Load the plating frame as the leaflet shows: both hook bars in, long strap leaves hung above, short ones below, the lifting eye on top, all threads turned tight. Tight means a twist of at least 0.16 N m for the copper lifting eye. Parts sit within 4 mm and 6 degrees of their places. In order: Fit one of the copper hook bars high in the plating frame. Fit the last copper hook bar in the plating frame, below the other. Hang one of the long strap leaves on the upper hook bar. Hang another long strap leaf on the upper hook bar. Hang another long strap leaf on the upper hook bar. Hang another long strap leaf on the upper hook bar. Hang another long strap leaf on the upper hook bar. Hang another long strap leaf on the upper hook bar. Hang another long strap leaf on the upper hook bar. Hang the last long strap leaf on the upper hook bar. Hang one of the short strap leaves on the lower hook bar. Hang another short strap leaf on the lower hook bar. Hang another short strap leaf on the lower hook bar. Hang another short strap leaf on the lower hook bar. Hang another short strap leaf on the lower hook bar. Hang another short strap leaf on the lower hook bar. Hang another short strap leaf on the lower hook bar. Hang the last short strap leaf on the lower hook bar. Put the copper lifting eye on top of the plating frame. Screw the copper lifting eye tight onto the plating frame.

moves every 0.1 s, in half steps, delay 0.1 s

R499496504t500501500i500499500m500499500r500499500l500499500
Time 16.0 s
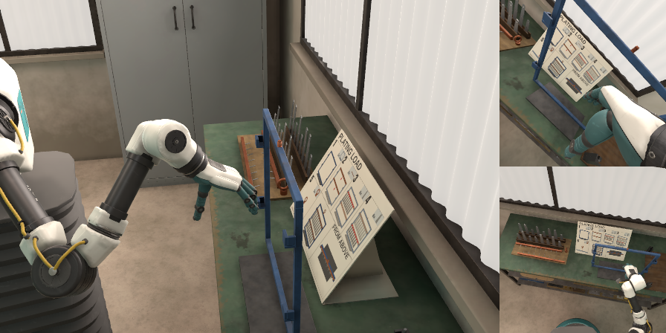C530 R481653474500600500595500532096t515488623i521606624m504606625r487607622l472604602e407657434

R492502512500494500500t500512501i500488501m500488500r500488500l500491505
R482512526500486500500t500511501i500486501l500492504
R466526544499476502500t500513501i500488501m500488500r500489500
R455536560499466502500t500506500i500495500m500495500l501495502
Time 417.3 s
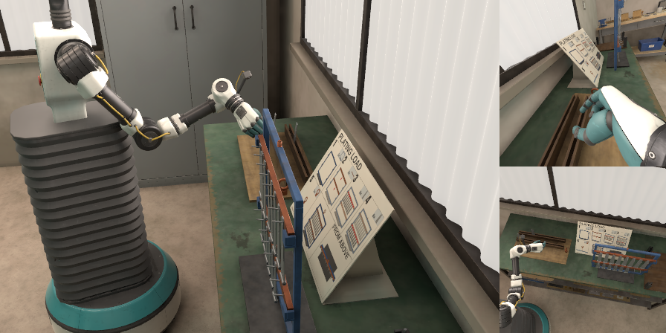C530 R514687646575566505508498400017t515524624i515569626m507544574r490540566l479539560e404689651

B534541500
B530536500
B525530500
B520524500
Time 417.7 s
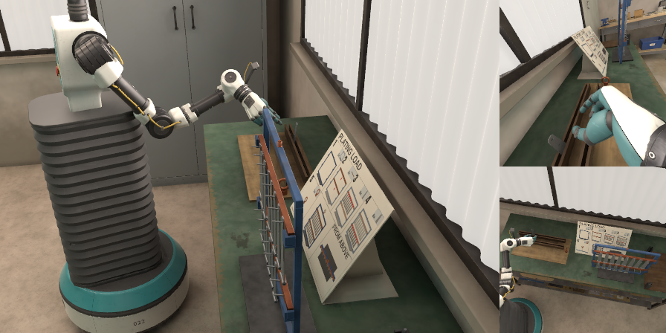C530 R521687667575566505508498400017t515524624i515569626m507544574r490540566l479539560e411689673

B516519499
B511513499
B506507500
hold
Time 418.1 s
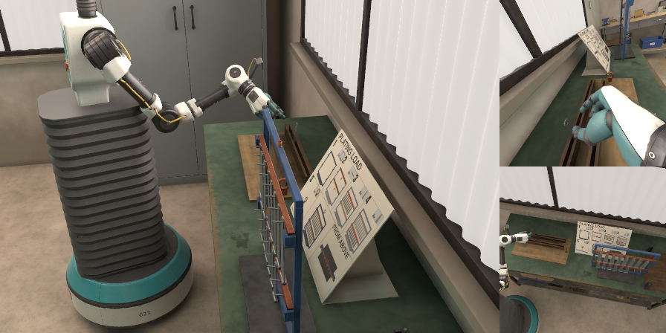C530 R524687678575566505508498400017t515524624i515569626m507544574r490540566l479539560e414689683

hold
hold
hold
hold
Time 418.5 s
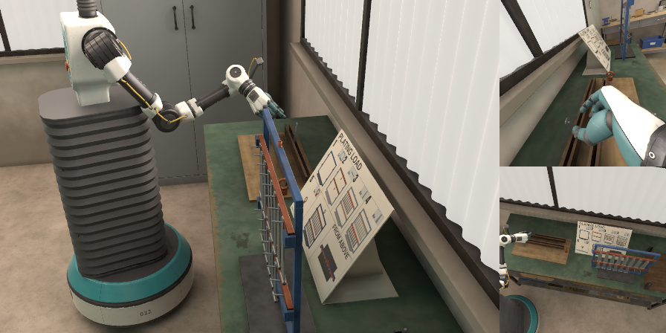C530 R524687678575565505508499400017t515524624i515569626m507544574r490540566l479539560e415689684

R502520499t500497500i500504499
R511544493
R526570489500498500500t500497500
R542574494
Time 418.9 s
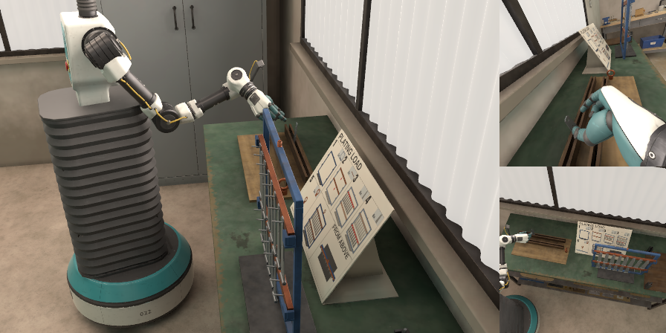C530 R525691678575566505508498400021t515522624i515572625m507544574r490540566l479539560e415689683

R547566497
R543546502
R528522504
R512508502
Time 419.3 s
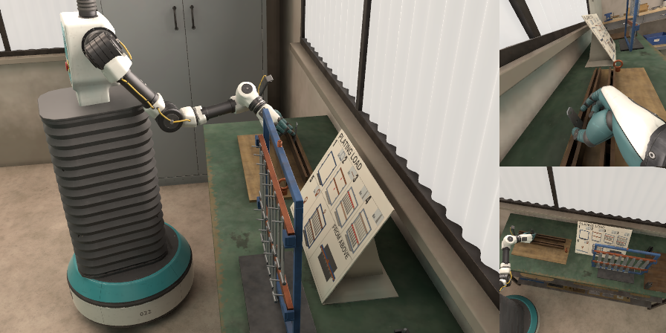C530 R534705677575565505508498400023t515521624i515573625m507544574r490540566l479539560e419687681

R502498501
hold
hold
hold
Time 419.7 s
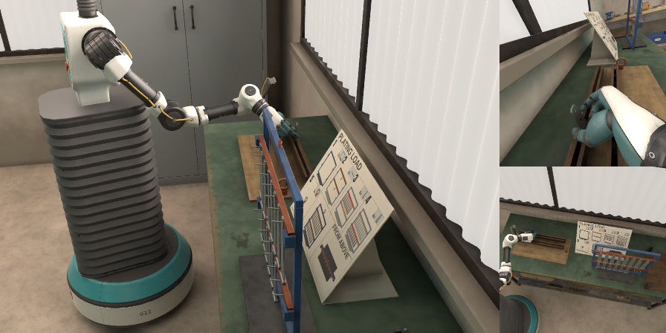C530 R536706677575565506509499400023t515521624i515573625m507544574r490540566l479539560e421686681

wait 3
Rt500512500i500490500
R497494503498498499500
Rt500506500i500490500
Rt500501500i500499500
